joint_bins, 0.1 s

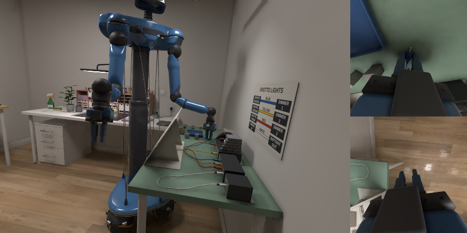R joints 17 18 85 0 -84 5, 592 -375 179, 31 -10 -95, -37 -93 -3, 22. L joints 38 1 81 -6 -81 82, 344 450 19, -5 9 -99, 88 48 0, 22. Torso joints 844. Base. Camera 1275 -411 422, -85 49 -20, 48 87 8

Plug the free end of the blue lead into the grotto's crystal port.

128 128 128 128 128 128 59 128 128 127 128 129 128 0 128 128 128 128
